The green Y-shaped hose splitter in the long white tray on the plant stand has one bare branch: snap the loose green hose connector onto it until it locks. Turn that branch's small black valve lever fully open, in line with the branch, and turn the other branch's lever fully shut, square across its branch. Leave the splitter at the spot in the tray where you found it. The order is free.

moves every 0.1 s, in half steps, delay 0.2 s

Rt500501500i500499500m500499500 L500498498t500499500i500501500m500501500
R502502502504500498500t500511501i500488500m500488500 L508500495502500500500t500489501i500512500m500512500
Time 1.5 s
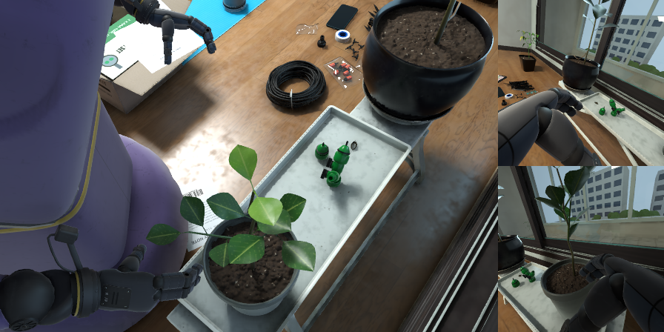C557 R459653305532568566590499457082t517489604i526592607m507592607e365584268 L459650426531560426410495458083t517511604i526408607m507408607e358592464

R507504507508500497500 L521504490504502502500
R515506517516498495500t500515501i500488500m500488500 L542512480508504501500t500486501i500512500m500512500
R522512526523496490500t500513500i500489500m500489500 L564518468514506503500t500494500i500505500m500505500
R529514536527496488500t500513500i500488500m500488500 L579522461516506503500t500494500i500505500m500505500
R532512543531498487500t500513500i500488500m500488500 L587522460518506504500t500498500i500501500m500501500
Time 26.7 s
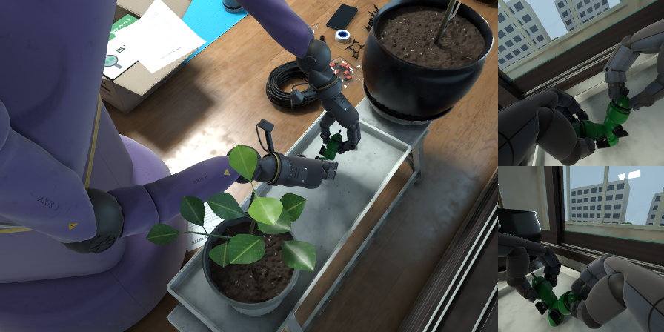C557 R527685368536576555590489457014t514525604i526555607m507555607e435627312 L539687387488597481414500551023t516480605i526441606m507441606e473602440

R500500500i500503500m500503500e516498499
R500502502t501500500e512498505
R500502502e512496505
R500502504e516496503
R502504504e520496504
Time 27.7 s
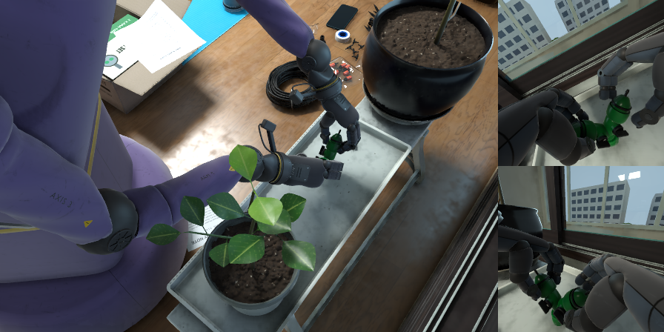C557 R529688371536576555589488457040t516513605i526568607m507568607e441626311 L539687387488597481414500551023t517480605i526441606m507441606e473602440

R502504504e521496506
R500500502i500495500m500495500e518496502
Rt500504500i500495500m500495500e512496503
Ri500495500m500495500 Lt506476492i500517493m500509497
Rt500503500i500495500m500495500 Lt502491498i500506498m500503499
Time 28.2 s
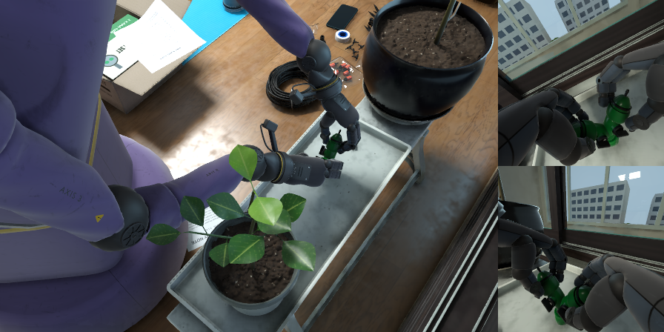C557 R530689372536576554589488457031t517517605i526563606m507563606e445625312 L539687387488597481414500551023t517480605i526441606m507441606e473602440

Rt500499500i500495500m500501500 Lt500501500i500499500m500499500
Ri500494500m500501500 Lt500503500i500497500m500497500
Lt501504500i500495500m500495500
Lt501516500i500482500m500483500
Ri500494499 Lt501528499i500472500m500475501
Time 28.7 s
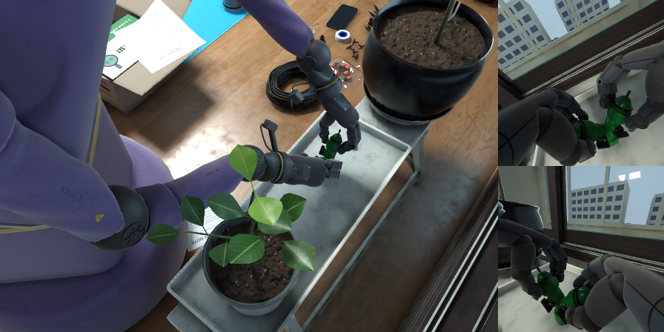C557 R530689372536576554589488457027t517517605i526560607m507560607e445625312 L539687387488597481414500551029t516483605i526438606m507438606e473602440

Lt501524499i500474500m500474500
Lt500517498
Rt500506499i500495498m500497499
Rt501519496i500487496m500493498
Rt503530490i500480491m500489496
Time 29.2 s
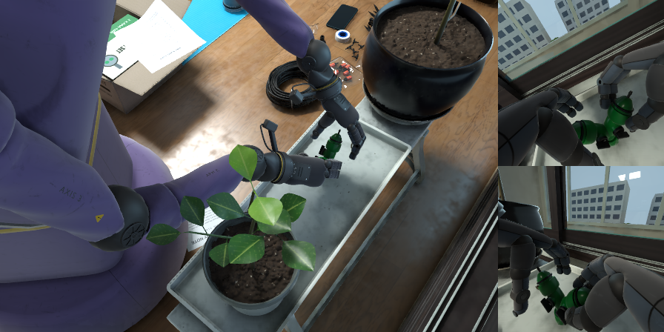C557 R530689372536576554589488457027t517516605i526559607m507559607e445625312 L539687387488597481414500551083t517510604i526409607m507409607e473602440

Rt503533488i500478490m500488496
Ri500478489m500487495 Lt500499500
hold
hold
Rt500531488
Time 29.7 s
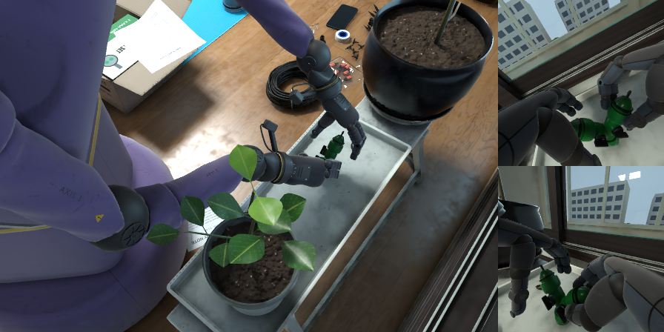C557 R530690372536576554589488457022t519519605i526557606m507557606e445625312 L539687387488597481414500551083t517511604i526408607m507408607e473602440

L494492501
R500498498 L494490501
L494488501500500496500
R500500500 L494486501497500490500
R498502500 L494480501497498484500
R498502500e514496503 L492476499494498480500
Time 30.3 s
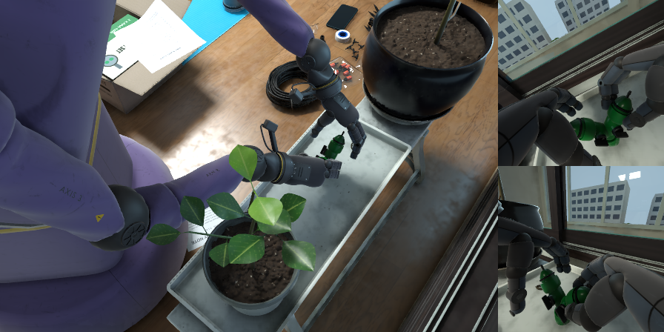C557 R530690372536576554589488457022t519519605i526557606m507557606e445625312 L539686388489598481414501551083t517511604i526408607m507408607e473601441

Rt499531488e518496500 L490474495492500477500
R500504498 L487476493494500476500
L485480489494498474500
L485486485491498471500
L484490481491498471500
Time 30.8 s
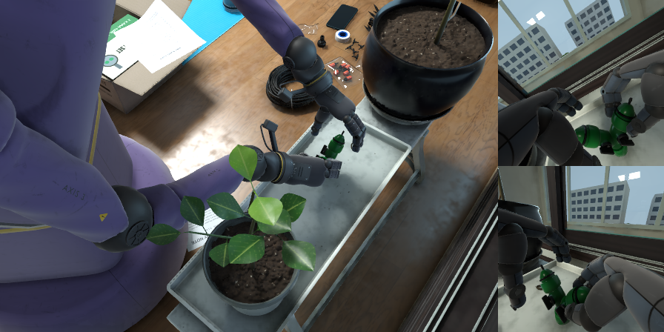C557 R530690372536575555589488457022t519519605i526557606m507557606e447625311 L539681387508597476415519550083t517511604i526408607m507408607e467605450

Rt498532488m500488496 L486490477493498470500
L486492477493500468500
L484492479493500468500
L484492481491498471500
L486494479492498473500
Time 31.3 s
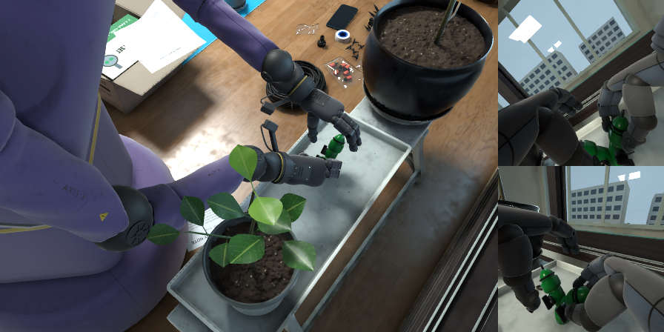C557 R530690372536575555589488457022t519519605i526557606m507557606e447625311 L537679383534589470423545546083t517511604i526408607m507408607e450618446

Rt497532488 L491496485494498478500
L493494491497498486500
L496494494499500492500
hold
hold
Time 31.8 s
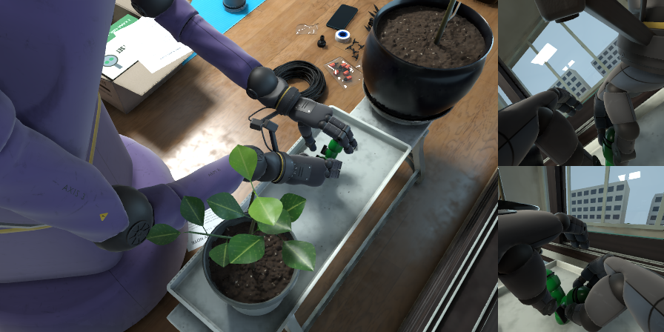C557 R530690372536575555589488457022t519519605i526557606m507557606e447625312 L535677379552578466434562542083t517511604i526408607m507408607e441623439

hold
hold
L500500498
Rt496532488 L502500498
hold
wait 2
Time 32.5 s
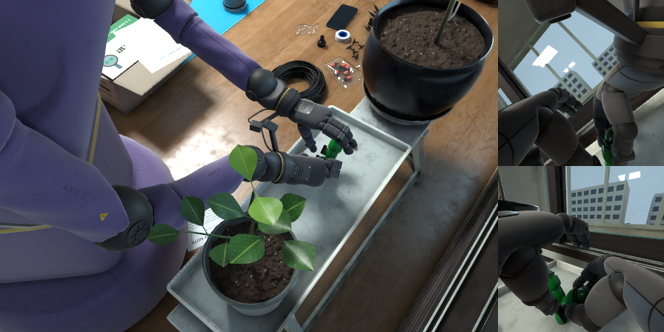C557 R530690372536575555589488457022t519519605i526557606m507557606e447625312 L535677379554577466435564542083t517511604i526408607m507408607e442623438

hold
hold
hold
hold
L498498500
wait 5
Rt495532487
hold
hold
hold
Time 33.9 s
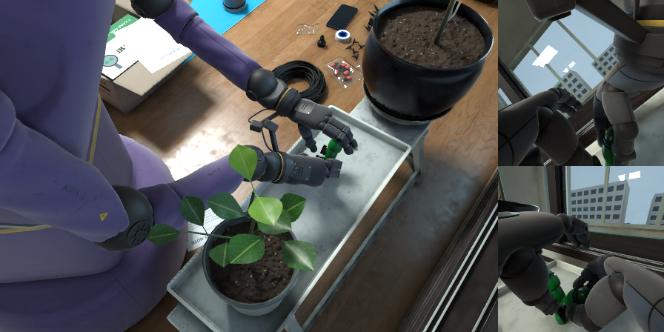C557 R530690372536575555589488457022t517519605i526557606m507557606e447625312 L535678379554577466435564542083t517511604i526408607m507408607e442623438

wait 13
Rt497532488i500478489m500489497
hold
hold
hold
hold
hold
hold
hold
L503506494
L507512491
L505510494
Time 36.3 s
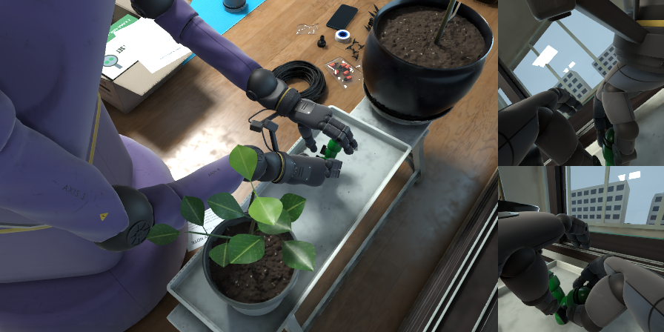C557 R530690372536575555589488457022t517519605i526557606m507557606e447625312 L535678379554577466435564542083t517511604i526408607m507408607e442623438

L502510500
L502508502
L502506504
L503508506
L503512506t499501500
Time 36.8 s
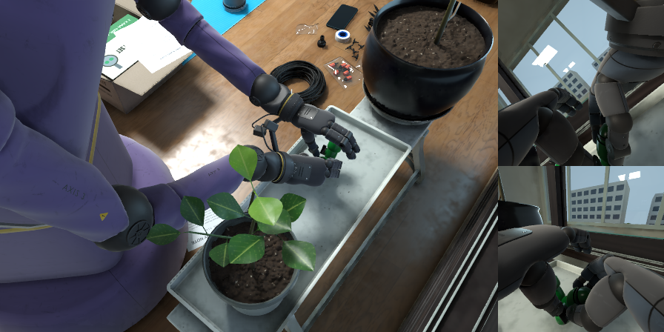C557 R530690372536575555589488457022t517519605i526557606m507557606e447625312 L537681378554577465435564542083t518511604i526408607m507408607e445622435

L501514506
L498514504t498501500
L498514502
L496516502
L494514499
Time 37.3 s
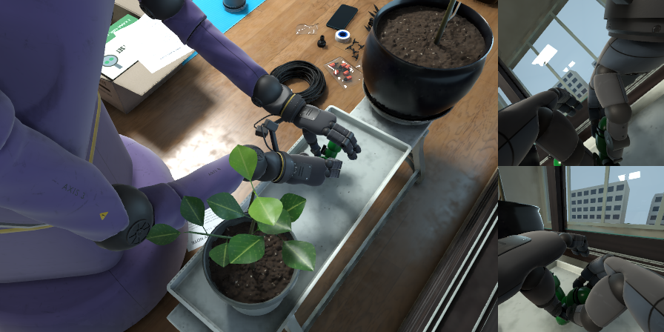C557 R530690372536575555589488457022t517519605i526557606m507557606e447625312 L538683379553577466435563542083t518510604i526408607m507408607e448621434

L492508495t500502499
Lt502503499
L494502499
Lt505503499
hold
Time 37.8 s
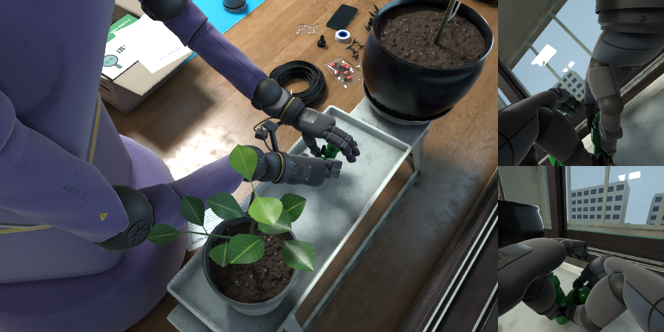C557 R530690372536575555589488457022t516519605i526557606m507557606e447625312 L537685379553577466435563542083t513510604i526408607m507408607e449620432

L496500498498498500500t505503499
L496496502498486498500t505503499
L499492510498474498500
R496504498500500500500 L499486510500478500500t506502499
L499482510500488500500t507501499
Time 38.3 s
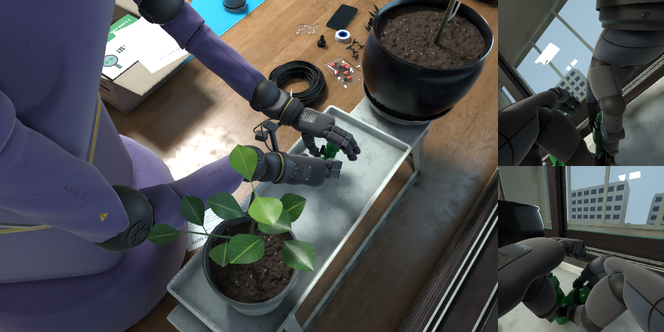C557 R530690372536575555589488457023t515519605i526557606m507557606e447625311 L538685380556577469433564537083t515511603i526408607m507408607e447621431

L503478510t502499501
R498504498 L505478510t498499502
L507484507
Rt499532488i500477488 L507492507
L509494507t498499500
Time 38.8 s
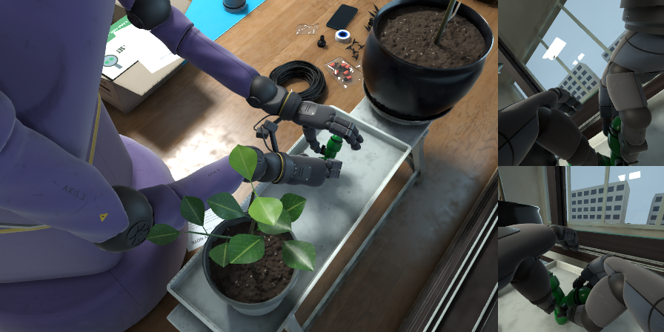C557 R530690372536575555589488457023t516519605i526557606m507557606e447625311 L539680382558577473430564532083t520512603i526408607m507408607e440624430

L509496509
L509496509
L507500509
L505504510
L505508510
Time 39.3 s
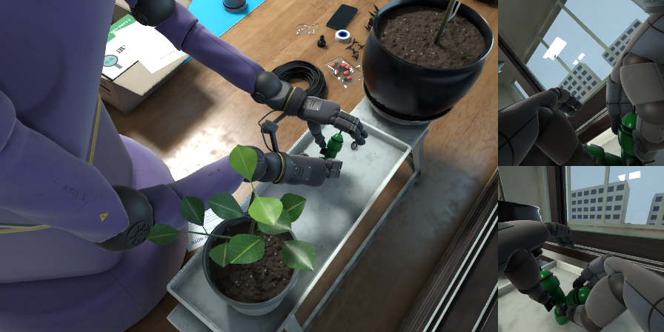C557 R530690372536575555589488457023t516519605i526557606m507557606e447625311 L541680385558577473430564532083t518511604i526408607m507408607e443623432

L503510508t497500500
L500512504
L498512500t496501500
L498512498t496501499
L496512498
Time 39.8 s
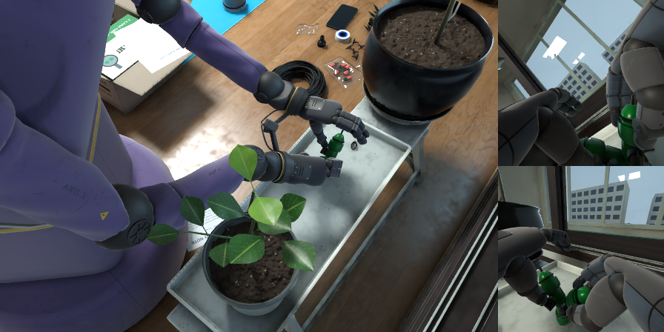C557 R530690373537575555589488457022t516519605i526557606m507557606e447625312 L543682387558577473430564532083t518510604i526408607m507408607e446622432

L494512499
L494510497
L494508497
Lt501503500
Lt503503500
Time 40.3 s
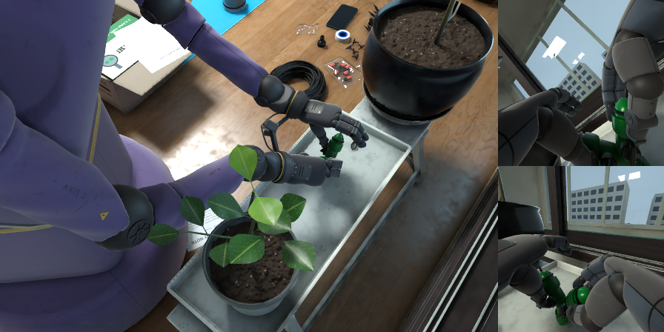C557 R530690373537575555589488457022t516519605i526557606m507557606e447625312 L543684386558577473430564532083t514510604i526408607m507408607e448621430

hold
Lt505504499
hold
L494498504t506504499
L491494511t506504499
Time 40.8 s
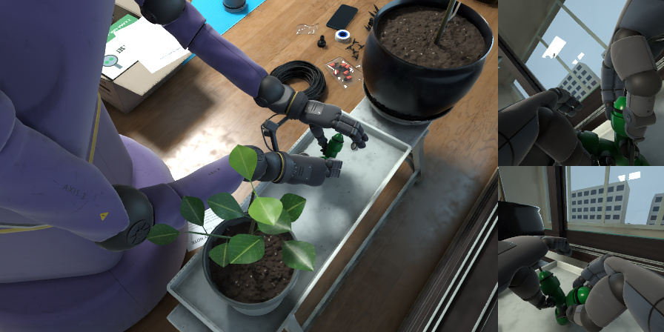C557 R530690372537575555589488457022t516519605i526557606m507557606e447625312 L543685386558577473430564532083t513510604i526408607m507408607e448621430

R496502496 L487488515t505503499
R496498496 L485482515t504502499
R497496494 L487478515t500499501
R501494490 L487480515t498497501
R506492477 L488476527t497498501
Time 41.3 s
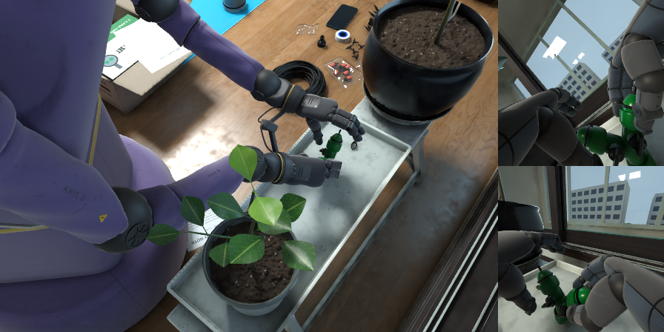C557 R530690372536575555589488457023t516519605i526557606m507557606e447625311 L541682390558577473430564532083t520514603i526408607m507408607e444622434

R509494467 L485468537
R513496461 L482456546
R513500465t500532488i500476488e516496479 L482448552
R508502475e517496487 L483444558
R503502486e510496499 L485442557
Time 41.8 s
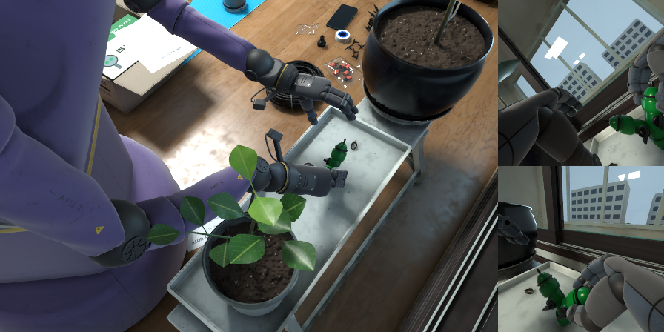C557 R532689365536575555589488457023t516519605i526557606m507557606e447625306 L537674400558577473430564532083t517512604i526408607m507408607e435624445

R499502494e504498506 L487442555500498500500
Re505498508 L486448551
L489460541500500500500
L494472527
L497486510
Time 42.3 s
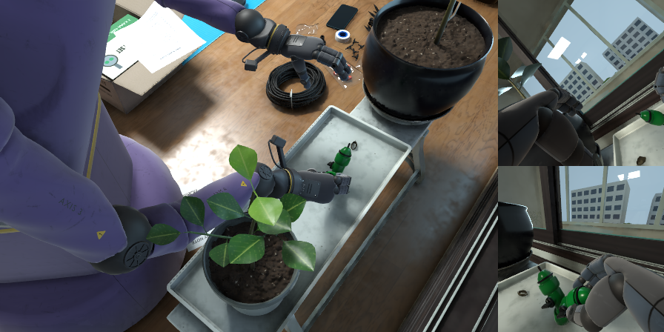C557 R533689362536575555589488457022t516519605i526557607m507557607e448625304 L533659415559577474430564532083t517512604i526408607m507408607e427621461

L498494502
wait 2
R500500502 L498498498
R502498504t499525493i500482492m500492498
Rt499509499i500494498m500497500
Rt500499500i500501500m500501500
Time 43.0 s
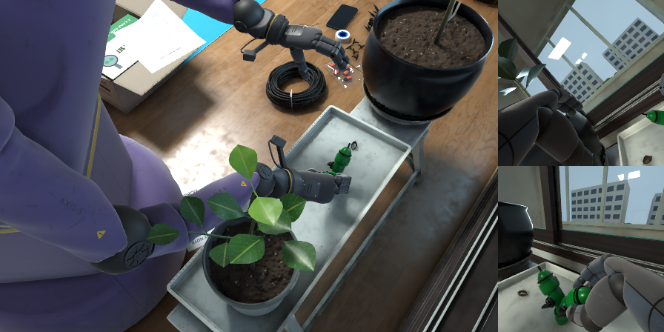C557 R534689363536575555589488457022t516519605i526557607m507557607e448625304 L533657417559577474430564532083t517512604i526408607m507408607e426619466

Rt500497500i500503500m500503500
Rt500496500i500505500m500505500
R498498500t499486500i500515500m500514500
Ri500513500m500515500
Rt500493500m500511500
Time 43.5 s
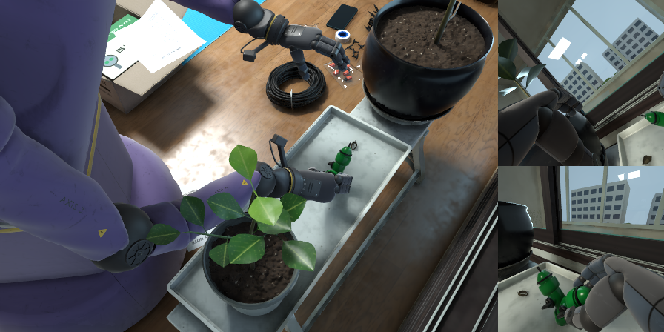C557 R534690363536575555589489457029t517516606i526560607m507560607e449625304 L533657417558577474430564532083t517512604i526408607m507408607e426619466

Rm500504500
Rt501502500
hold
Rt500501500
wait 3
R498494498
R498490496
R496482494
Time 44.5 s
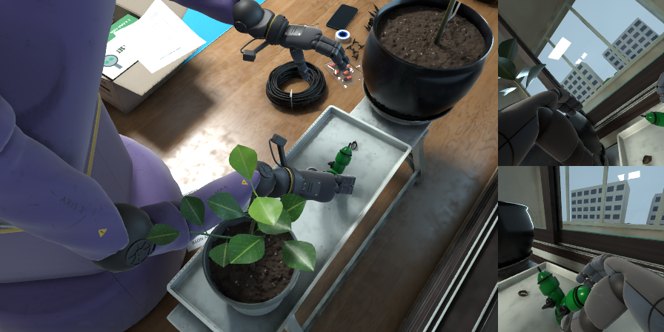C557 R534690363536575555589488457051t517507606i526573607m507573607e448625304 L533657417559577474430564532083t517512604i526408607m507408607e426619466

R496470494
R494456495
R490448497
R477446508e492500475
R463448517
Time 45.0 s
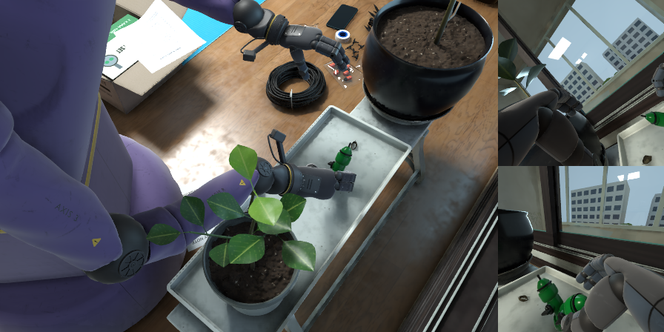C557 R533685362536575555589488457051t517507606i526573607m507573607e446625300 L533657417559577474430564532083t517512604i526408607m507408607e426619466

R452452526
R447460533
R458470528
R471480518
R485490509
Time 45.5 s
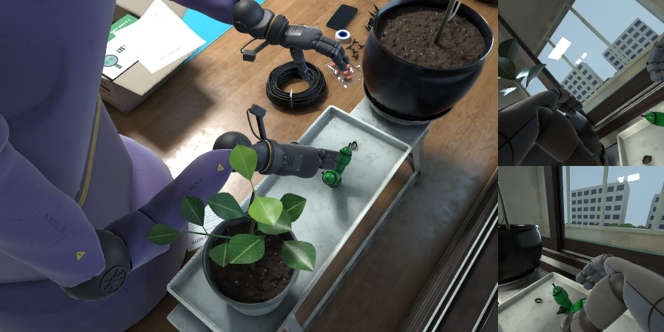C557 R523671368536575555590488457051t517507606i526573607m507573607e440626296 L533657417559577473430564532083t517512604i526408607m507408607e426619466

hold
hold
hold
hold
hold
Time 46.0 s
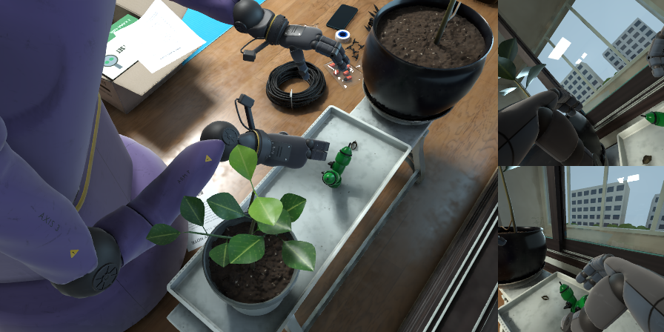C557 R519668370536575555590488457051t517507606i526573607m507573607e437627297 L533657417559577474430564532083t517512604i526408607m507408607e426619466

hold
hold
hold
hold
hold
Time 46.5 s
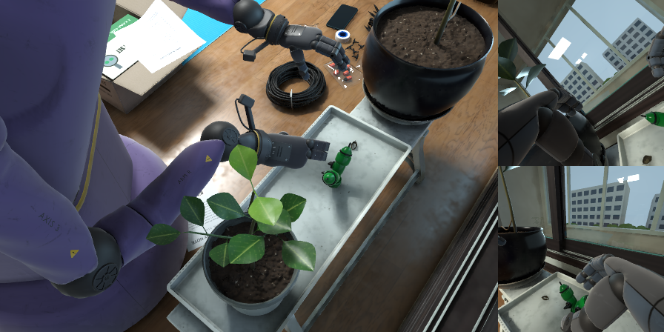C557 R519668370536575555590488457051t517507606i526573607m507573607e438627297 L533657417559577474430564532083t517512604i526408607m507408607e426619466

done
